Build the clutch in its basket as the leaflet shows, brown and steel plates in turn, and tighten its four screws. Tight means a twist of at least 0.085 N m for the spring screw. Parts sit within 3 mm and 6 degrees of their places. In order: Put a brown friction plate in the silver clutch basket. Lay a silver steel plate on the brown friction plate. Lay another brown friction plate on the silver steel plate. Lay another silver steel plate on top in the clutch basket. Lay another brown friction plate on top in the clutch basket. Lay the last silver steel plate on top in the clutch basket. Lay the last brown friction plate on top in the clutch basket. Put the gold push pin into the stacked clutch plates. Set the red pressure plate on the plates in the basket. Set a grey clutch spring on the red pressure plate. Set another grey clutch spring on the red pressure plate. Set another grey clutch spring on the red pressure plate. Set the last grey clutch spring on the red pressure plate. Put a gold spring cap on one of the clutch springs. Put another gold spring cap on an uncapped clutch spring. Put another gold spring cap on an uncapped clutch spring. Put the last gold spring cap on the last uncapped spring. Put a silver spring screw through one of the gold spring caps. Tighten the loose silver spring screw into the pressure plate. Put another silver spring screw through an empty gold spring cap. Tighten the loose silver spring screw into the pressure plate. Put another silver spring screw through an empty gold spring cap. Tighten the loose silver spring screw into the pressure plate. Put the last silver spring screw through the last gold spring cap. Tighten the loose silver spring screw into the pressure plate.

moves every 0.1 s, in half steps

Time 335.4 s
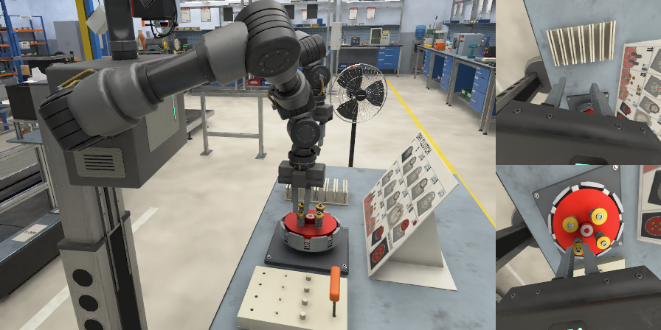C521 R533616460500600500598500481018e509508416 L552594532500600500583500444045e520505581

R500502500500362500500e502504498
R500500500500362500500e500500500
R498500500500362502500e502504496
R500498498500370500483
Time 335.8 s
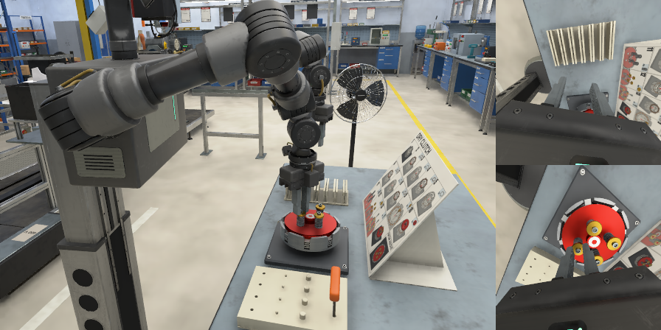C521 R533616459500600500577500564018e509508415 L552594532500600500583500444045e520505581

R500500500500412500500
R500500500
hold
hold
hold
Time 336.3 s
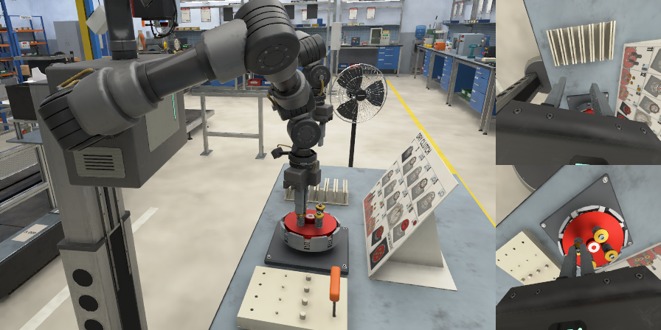C521 R533616459500600500556500583009e509507416 L552594532500600500583500444045e520505581

hold
R500500500500546500500
R500500500500590500500
R500500500500620500500
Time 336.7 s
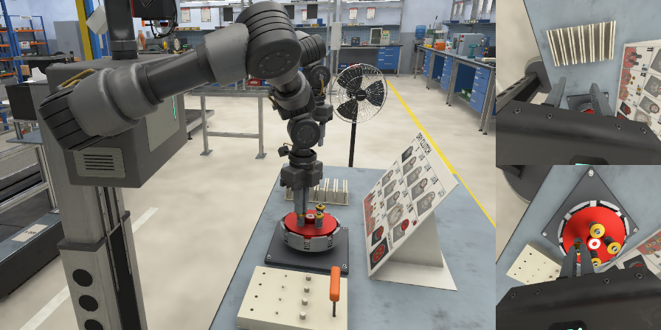C521 R533617459500600500581500558009e509509415 L552594532500600500583500444045e520505581

R500500500500624500500
R500500500500622500500
R500500500500624500500
R500500500500624500500
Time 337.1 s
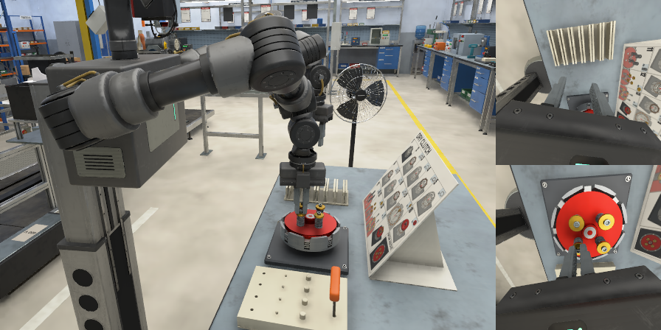C521 R533617459500600500598500483009e511514411 L552594532500600500583500444045e520505581

R500500500500624500500
R500500500500624500500e505524488
R500500500500624500500
R500500500500622498500
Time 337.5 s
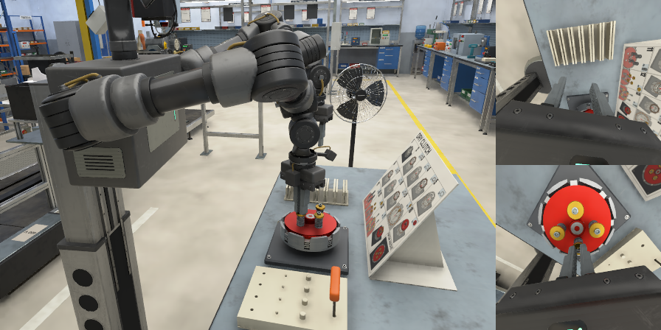C521 R533617459500600500555500417009e512519409 L552594532500600500583500444045e520505581

R500500500500624498500
R500500500500622500500
R498500500500624500500e502510496
R498500500500624500500e500500500
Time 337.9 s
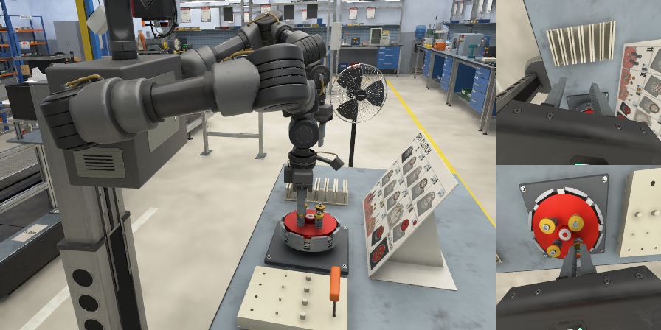C521 R533617459500600500479500402009e513524407 L552594532500600500583500444045e520505581

R498500500500616500500
R500500500500580500500
hold
hold
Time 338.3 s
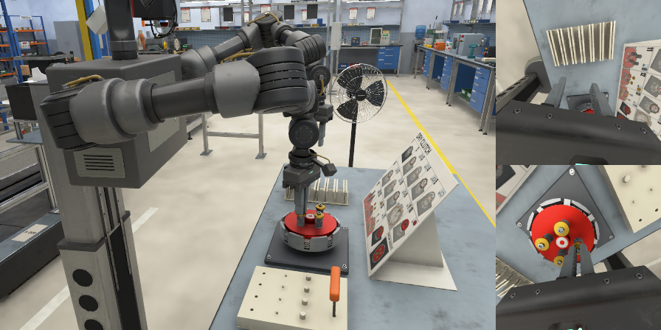C521 R533617459500600500438500421009e513525406 L552594532500600500583500444045e520505581

hold
hold
R500500500500520500500e498486506
R500500500500540500500e496480506
R500500500500554500500
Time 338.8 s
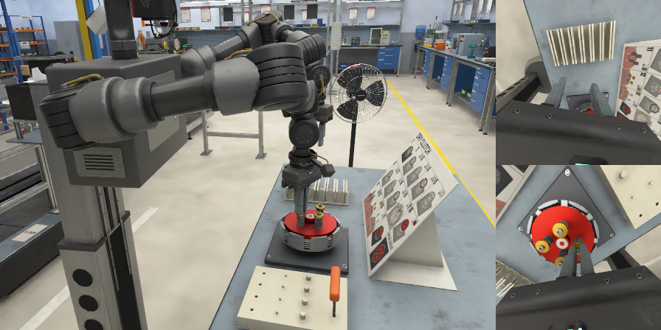C521 R533617459500600500430500429009e513523407 L552594532500600500583500444045e520505581

R500500500500556500500
R500500500500556500500
R500500502500556500500e500498500
R500500500500554500500e498488504
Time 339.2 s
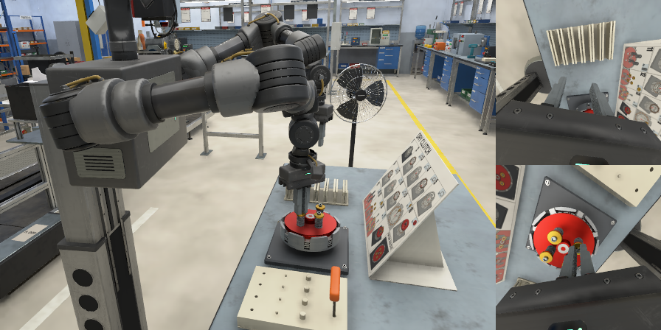C521 R533617459500600500409500459009e513524407 L552594532500600500583500444045e520505581

R500500502500554500500
R500500502500556500500
R500500502500556500500
R500500502500556500500e502506498
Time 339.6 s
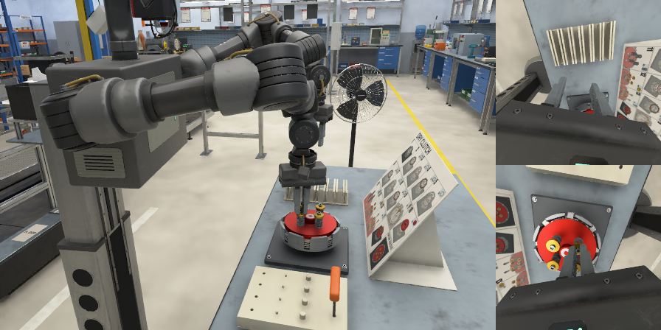C521 R533617459500600500400500493009e513524407 L552594532500600500583500444045e520505581

R500500500500556500500e498490502
R500500500500556500500
R500500500500552500500
R500500500500542500500
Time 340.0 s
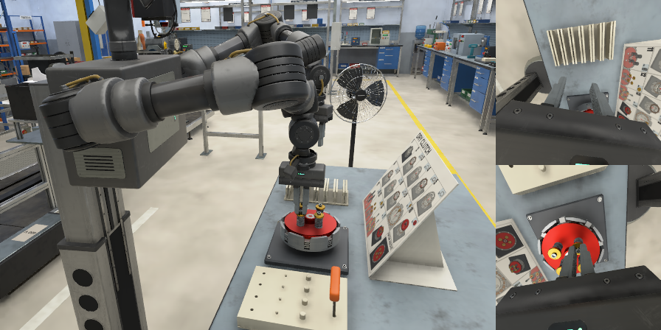C521 R533617459500600500404500529009e513524407 L552594532500600500583500444045e520505581

R500500500500486500500
R500500500500472500500
hold
hold
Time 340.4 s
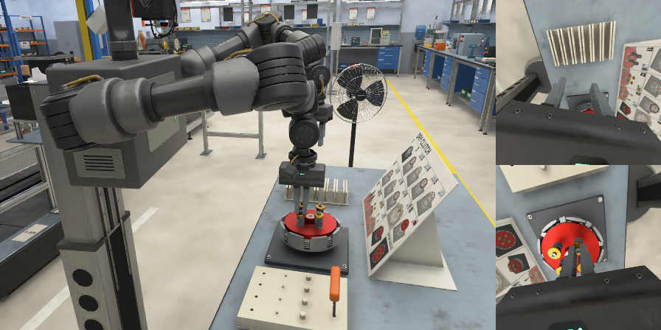C521 R533617459500600500403500523009e513524407 L552594532500600500583500444045e520505581

L500502500
R500500498500504500500
R500500498500518500500
R500500500500530500500
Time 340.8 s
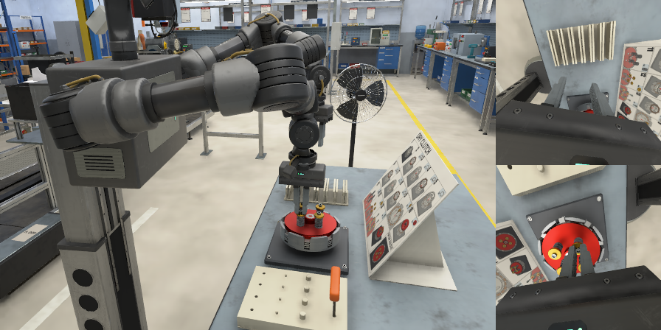C521 R533617459500600500404500529009e513524407 L552594532500600500583500444045e520506581

R500500500500536500500
R500500500502532500514
R500500500502522500508
hold
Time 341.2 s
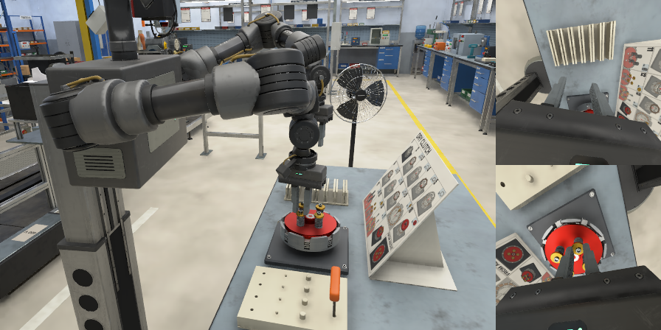C521 R533617459500600501411499546018e513526406 L552594532500600500583500444045e520506581

hold
hold
hold
R500490500e496478504
R500478498500498500523e494468506
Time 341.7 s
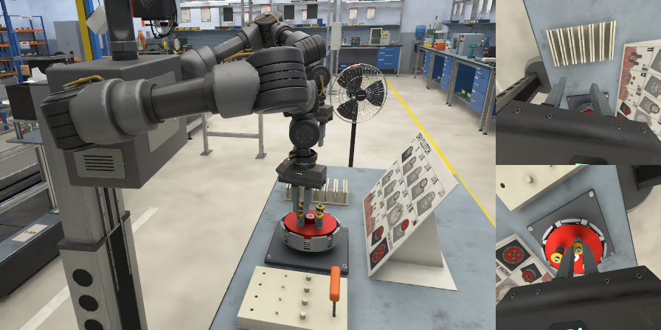C521 R533616459500600500411499546017e513525406 L552594532500600500583500444045e520506581

R500454498e490454503
R498438494500494500500
R492422479500482498500
R487418459500466500500e469416464
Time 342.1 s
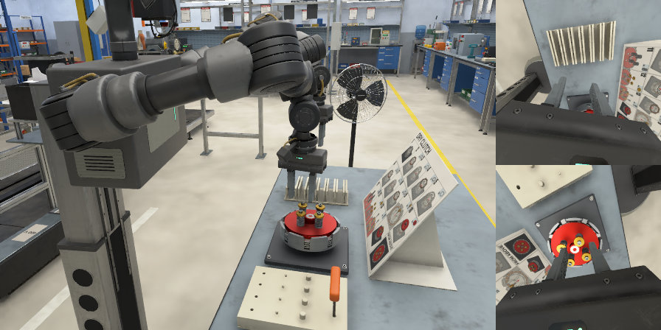C521 R532604457500600500408500539040e511516404 L552594533500600500583500444045e520506581

R481422431500444500500e458408445
R475430412500428500500
R471452402500418500500
R470472400500416500500
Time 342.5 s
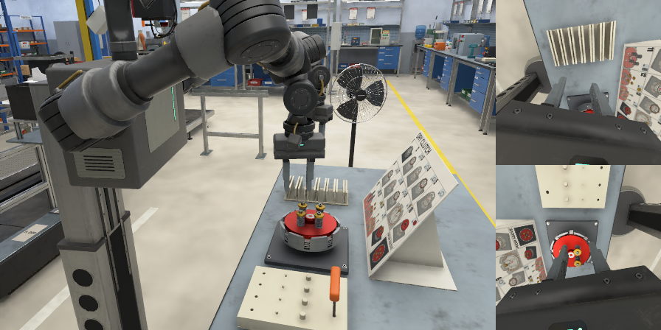C521 R528592441501600501400501494040e502501391 L551594532500600500583500444045e520506581

R471490402498416502500
R473496412498424500500
R479500431498442500500
R487500455500460500500
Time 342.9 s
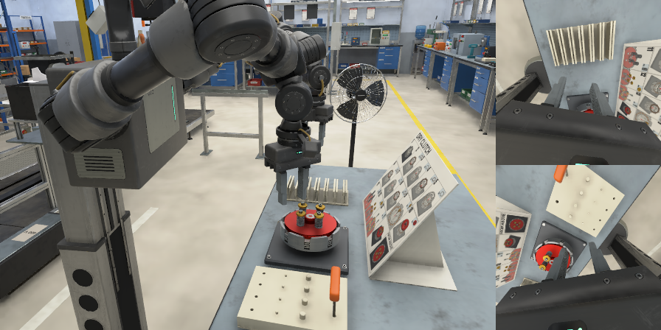C521 R523592426501600500413501451040e495498377 L552594532500600500583500444045e520506581

R492500477
R497500492500492502500
hold
hold
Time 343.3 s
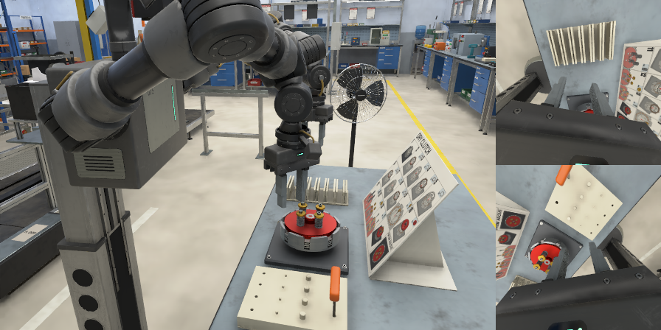C521 R522592424500600501416500446040e493499374 L552594532500600500583500444045e520506581

hold
hold
hold
hold
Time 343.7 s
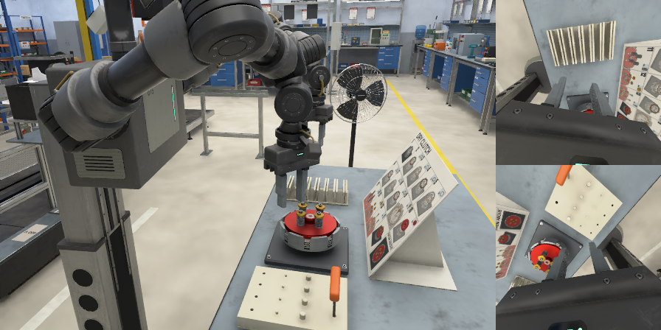C521 R522592424500600500416500446040e493499374 L552594532500600500583500444045e520506581

hold
hold
hold
